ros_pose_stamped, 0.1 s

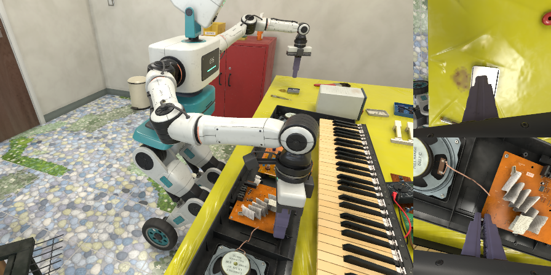R 519 -541 36, 0 0 -100, -15 99 0, 6. L 459 602 94, 0 0 -100, 97 25 0, 0. Base. Camera 506 -974 516, -32 81 -50, 93 36 0
right_pose: {position: {x: 0.5191, y: -0.5406, z: 0.0356}, orientation: {x: -0.073, y: 0.997, z: 0.000, w: 0.000}}
right_gripper: {position: 0.0056}
left_pose: {position: {x: 0.4585, y: 0.6017, z: 0.0935}, orientation: {x: 0.611, y: 0.792, z: 0.000, w: 0.001}}
left_gripper: {position: 0.0000}
base: {forward: 0.0000, left: 0.0000, turn_left: 0.000}

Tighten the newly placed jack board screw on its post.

right_pose: {position: {x: 0.5191, y: -0.5406, z: 0.0361}, orientation: {x: -0.073, y: 0.997, z: 0.000, w: 0.000}}
right_gripper: {position: 0.0206}
left_pose: {position: {x: 0.4586, y: 0.6016, z: 0.0936}, orientation: {x: 0.611, y: 0.792, z: 0.000, w: 0.001}}
